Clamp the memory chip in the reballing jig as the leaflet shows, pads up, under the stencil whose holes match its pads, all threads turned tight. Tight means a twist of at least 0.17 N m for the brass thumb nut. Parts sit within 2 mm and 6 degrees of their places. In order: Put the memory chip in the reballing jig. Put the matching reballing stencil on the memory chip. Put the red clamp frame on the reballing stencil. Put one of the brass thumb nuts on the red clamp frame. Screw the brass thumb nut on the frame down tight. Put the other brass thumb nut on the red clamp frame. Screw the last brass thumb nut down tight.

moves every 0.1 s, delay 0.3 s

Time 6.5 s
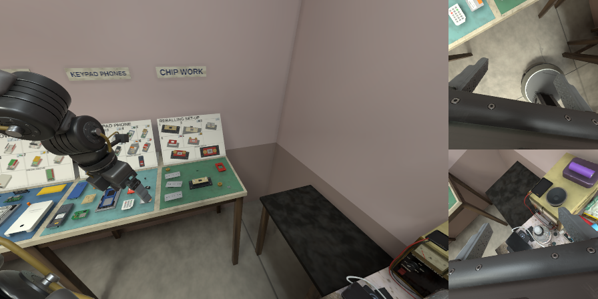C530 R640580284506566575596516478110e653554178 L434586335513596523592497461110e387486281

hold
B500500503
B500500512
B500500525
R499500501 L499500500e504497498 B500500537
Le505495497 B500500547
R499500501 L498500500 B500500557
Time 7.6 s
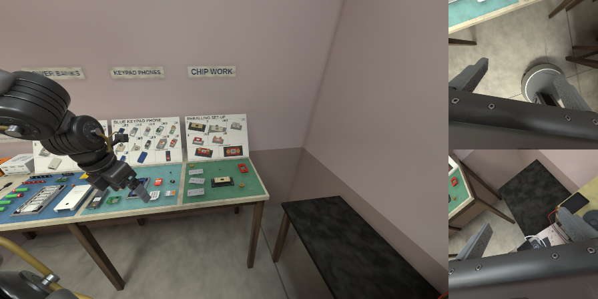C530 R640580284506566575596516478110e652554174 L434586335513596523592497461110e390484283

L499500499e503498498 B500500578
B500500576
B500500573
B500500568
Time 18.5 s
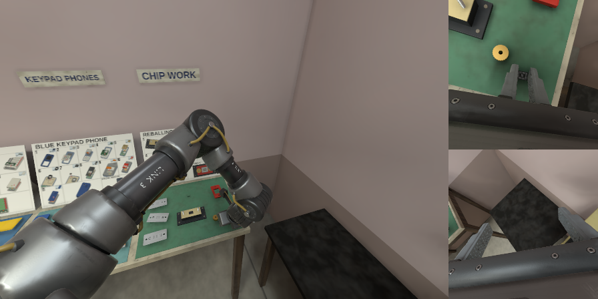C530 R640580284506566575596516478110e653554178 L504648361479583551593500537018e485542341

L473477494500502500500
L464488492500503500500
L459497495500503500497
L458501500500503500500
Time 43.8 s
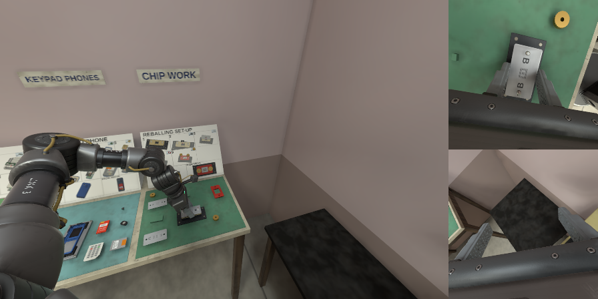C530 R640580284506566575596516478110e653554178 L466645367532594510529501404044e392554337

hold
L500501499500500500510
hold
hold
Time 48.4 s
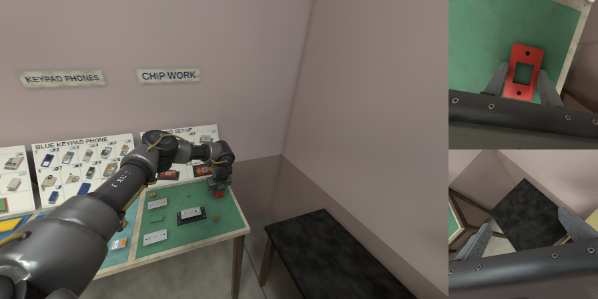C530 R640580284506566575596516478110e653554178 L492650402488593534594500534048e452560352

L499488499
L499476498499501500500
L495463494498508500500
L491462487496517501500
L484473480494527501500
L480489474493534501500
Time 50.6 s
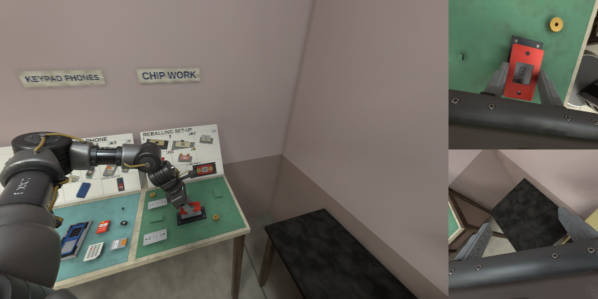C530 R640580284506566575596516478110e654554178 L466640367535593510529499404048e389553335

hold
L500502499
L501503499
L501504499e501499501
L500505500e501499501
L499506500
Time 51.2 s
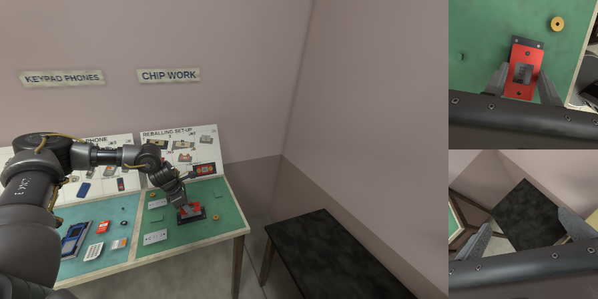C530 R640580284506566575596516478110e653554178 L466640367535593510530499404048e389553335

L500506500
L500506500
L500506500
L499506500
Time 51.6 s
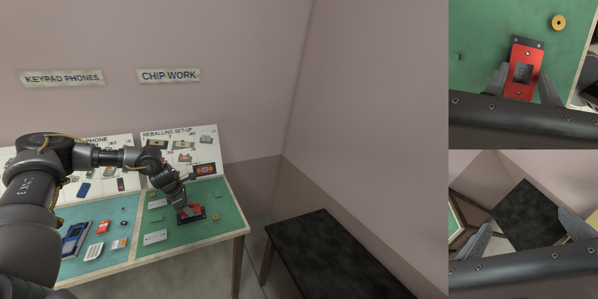C530 R640580284506566575596516478110e653554178 L466642367535593510530499404048e390554336

L500506500
L500504500
hold
hold
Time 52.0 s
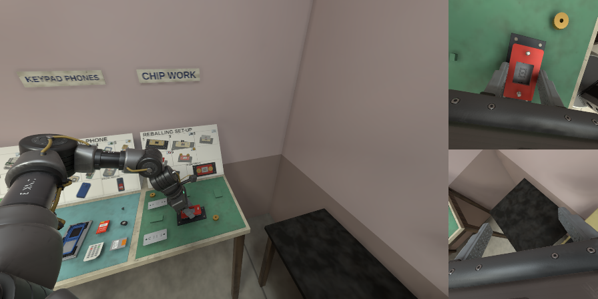C530 R640580284506566575596516478110e653554178 L466645367535593510530499404048e390555336

L500500500500501500510
hold
hold
hold
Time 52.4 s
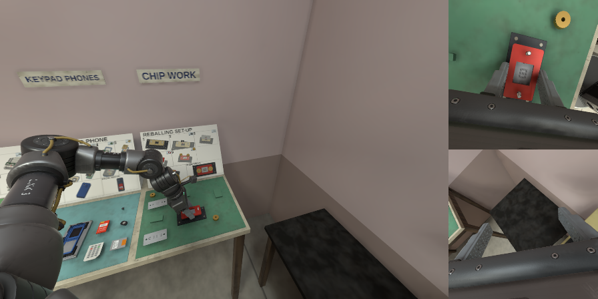C530 R640580284506566575596516478110e653554178 L466646367535593510530499404048e391555336

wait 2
L500489500
L501478499500497500500
L507472498495487502500
L515475497490475503500
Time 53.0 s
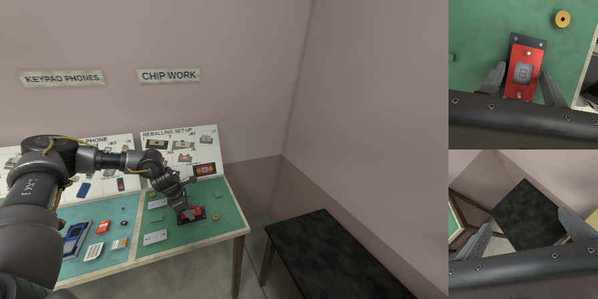C530 R640580284506566575596516478110e653554178 L466646367535593510529499404058e391555336

L522485497486465505500e534484519
L525495496486459506485e540487521
L525500496486457507500e545491521
L525500495488456507500e546495519
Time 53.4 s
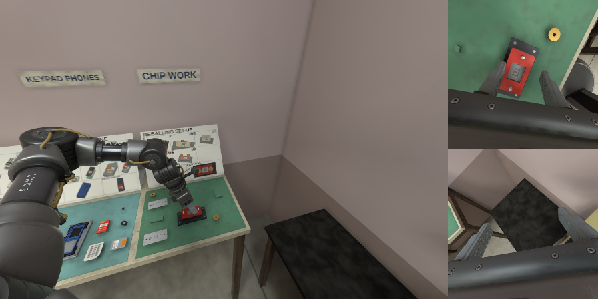C530 R640580284506566575596516478110e654554178 L470636366530595509550492414058e393551338

L525500495489455507500e548496517
L525501495491454508500e548498515
L525502496492455508500e548499512
L524505495494457508500e548497509
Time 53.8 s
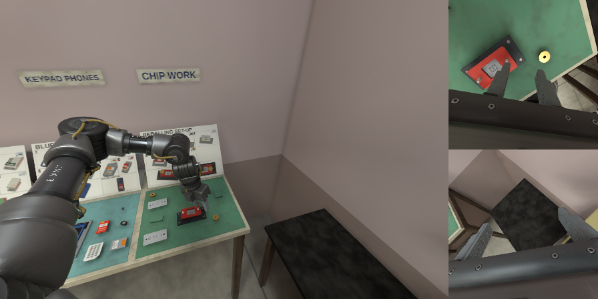C530 R640580284506566575596516478110e653554178 L478635364518598506586487451043e410547346

L519514496496465507500e544498506
L514522497498474505500
L507524499499486503500
L502518500
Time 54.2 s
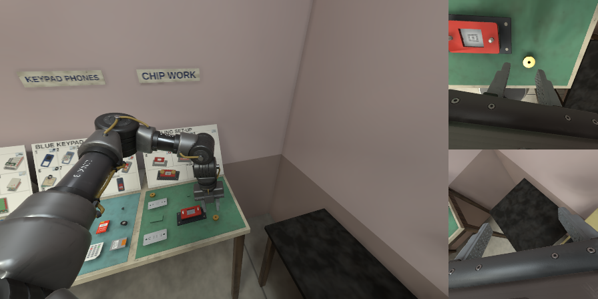C530 R640580284506566575596516478110e653554178 L489637362504600501598496518043e428546351

L499510500500499500500
L499504500
hold
hold
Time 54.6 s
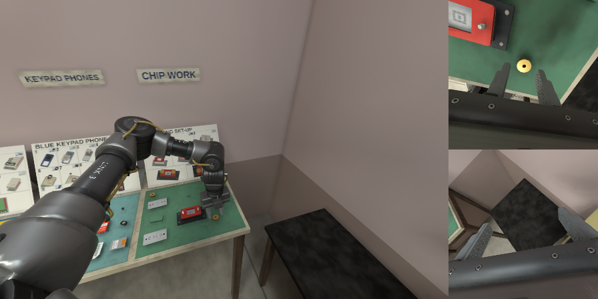C530 R640580284506566575596516478110e653554178 L492645362500600500594500535043e438549352

hold
L500507501500500500492
L501513502
L501514502
L500510502
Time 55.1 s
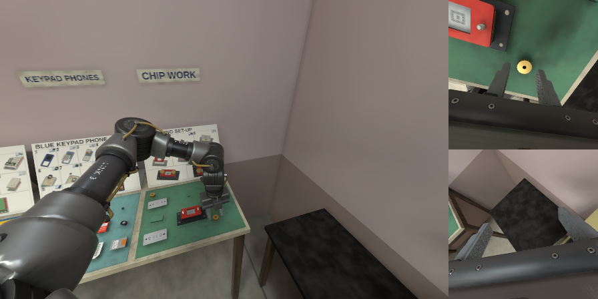C530 R640580284506566575596516478110e653554178 L492645362500600500594500535043e438550352

hold
hold
hold
L500500500500500500485
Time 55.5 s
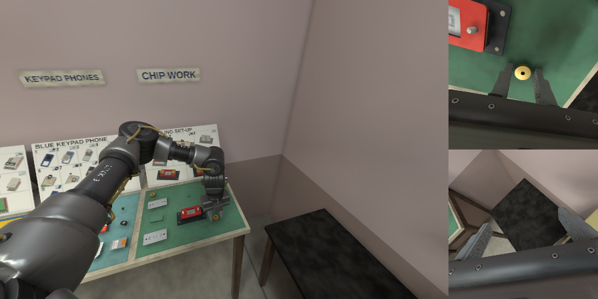C530 R640580284506566575596516478110e653554178 L492650363500600500594500535035e439553352

hold
hold
hold
hold
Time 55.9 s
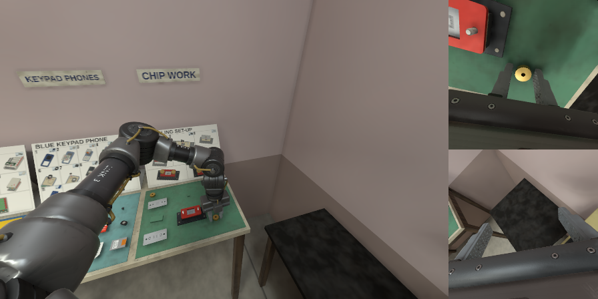C530 R640580284506566575596516478110e653554178 L492651363500600500594500535035e439554352

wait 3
L500493500500489500500
L500486500500476500500
L500478500500462500500e496490499
L500474499500453500500e498479498
L498472500500447500500e495479498
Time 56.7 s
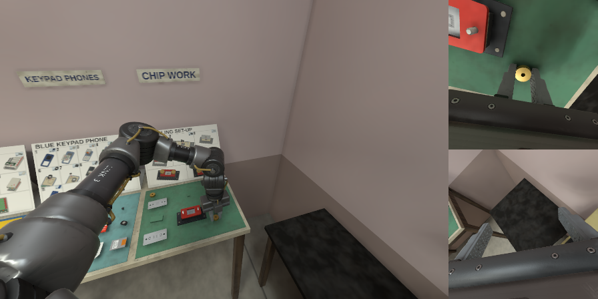C530 R640580284506566575596516478110e653554178 L492650363500600500592500540024e439553352

L496474501500445500500e495477497
L488482504500445500500e488484497
L481491506500446500500e482493497
L475496508500446499500e478496497
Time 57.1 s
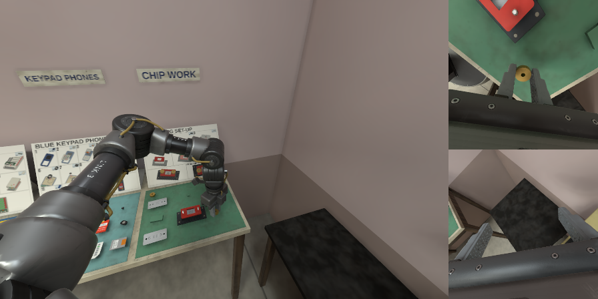C530 R640580284506566575596516478110e653554178 L492640363500600501554500584024e437547352

L472499509499445500500e475496496
L471500509499445500500e475500496
L473501508500447500500e476506496
L479503506500453500500e480507497
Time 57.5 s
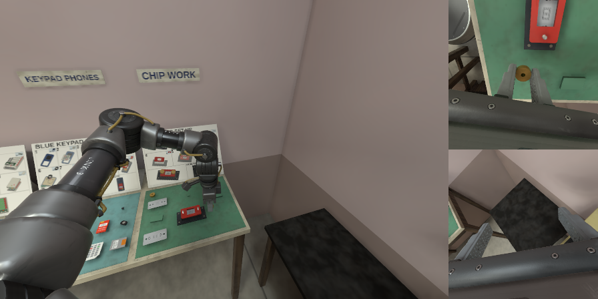C530 R640580284506566575596516478110e653554178 L485635365500600501481499598024e431543351

L484507504500459500500
L491508503500469500500
L497507502501479500500
L500504500500489500500
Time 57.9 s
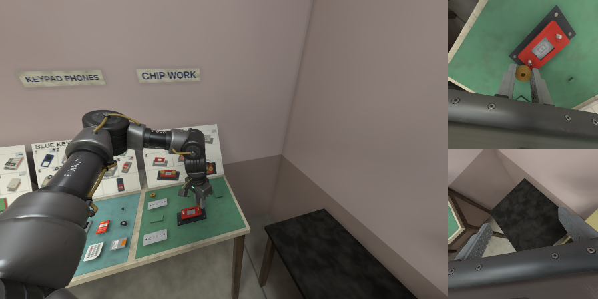C530 R640580284506566575596516478110e653554178 L475636368500600500421500561024e422544349

hold
L500500500
hold
hold
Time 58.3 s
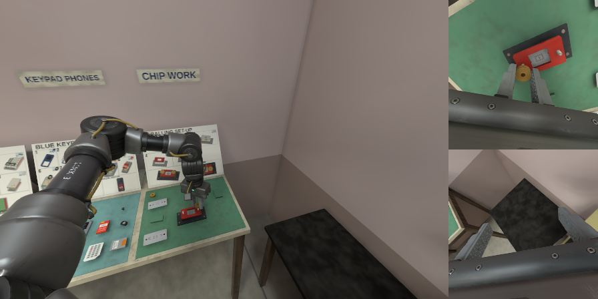C530 R640581284506566575596516478110e653554178 L473639369500600500406500533024e420548349

L500501499
L500502499
L500503499
L500504499
L500506499
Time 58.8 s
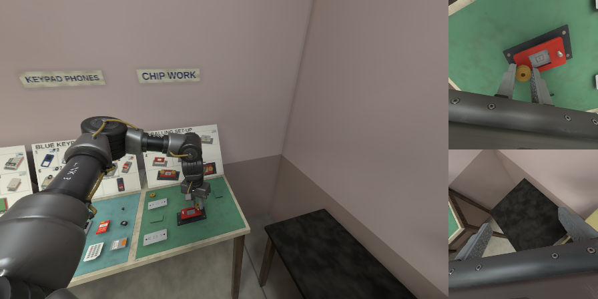C530 R640581284506566575596516478110e653554178 L473639369500600500405500532024e420548349

L500506500
L500506500
L500504500
hold
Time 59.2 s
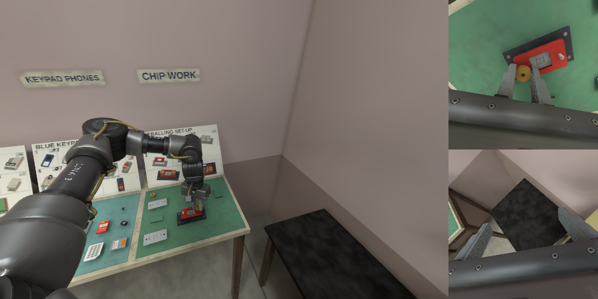C530 R640581284506566575596516478110e653554178 L473641368500600500405500532024e420549349

hold
L500501499500510500504
L500501499500523500500
L500501499500540500500e503494500
L500501499500552500500
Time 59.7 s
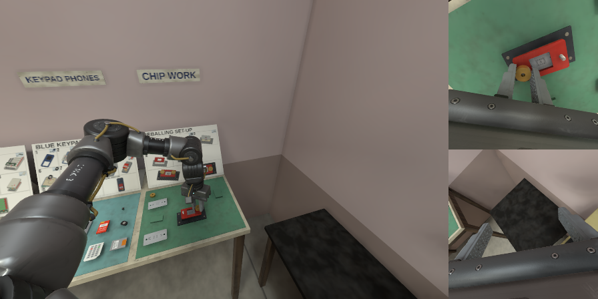C530 R640581284506566575596516478110e653554178 L473643369500600500405500532024e420550349

L500501499500558500500
L500501499500560500500e505492500
L501501499500560500500
L501501499500561500500
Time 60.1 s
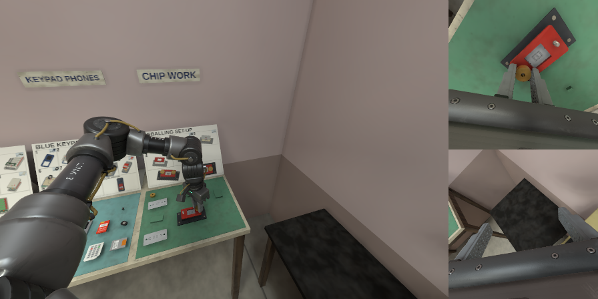C530 R640581284506566575596516478110e653554178 L473643369500600500424500565024e421548349

L501501499500561501500e505491500
L501501498500561501500
L501501498500560500500
L501501498500561500500e500501500
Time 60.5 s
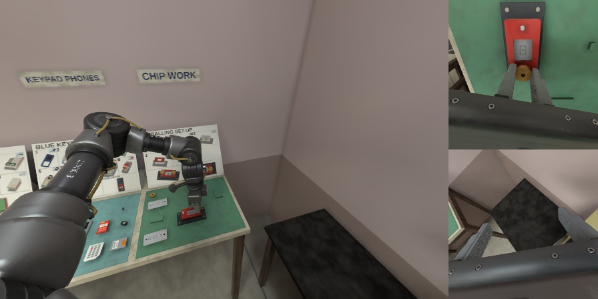C530 R640581284506566575596516478110e653554178 L473643369500600500505500600024e422545349

L501501498499561500500
L500501498499560500500e498503500
L500501497499560500500
L500501497500561500500
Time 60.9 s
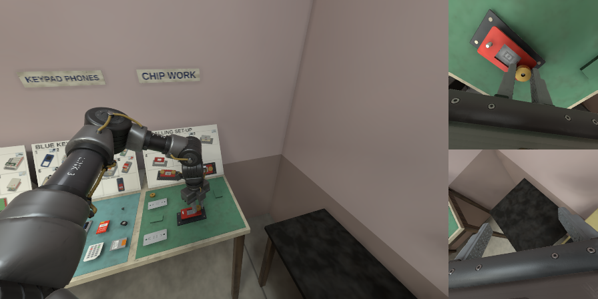C530 R640581284506566575596516478110e653554178 L472643369500600501577500564024e423543349

L500501497500562500500e499502500
L500501497500562501500
L500501497499560501500
L499501498499561501500e501504501
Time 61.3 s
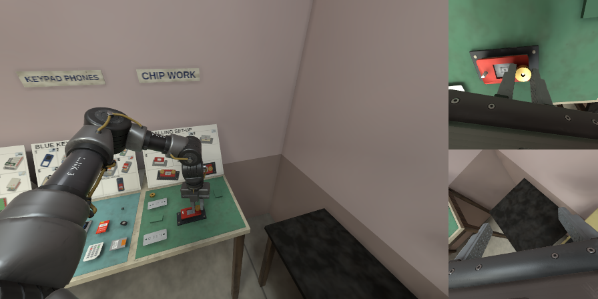C530 R640580284506566575596516478110e653554178 L473642369500600501599500488024e423542349

L499501498499561501500
L499501498499561500500
L499501498500560500500e500502500
L499501498500560501500
